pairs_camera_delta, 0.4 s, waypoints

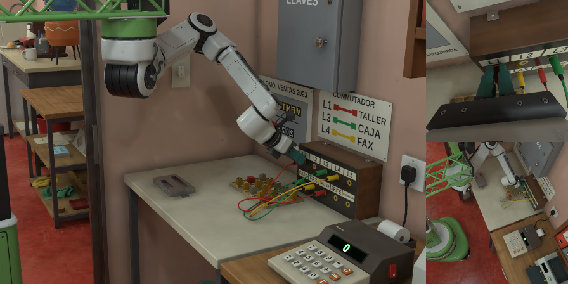R 273 53 1803, 70 50 51, 45 24 -86, 13. Base. Camera 664, 0 -96 -27

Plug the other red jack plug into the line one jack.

position x=+2 y=-1 z=+0 rotation rx=+0.3 ry=+0.3 rz=-0.5 grip=+15 | base forward=+0 left=+0 turn_left=+0.0
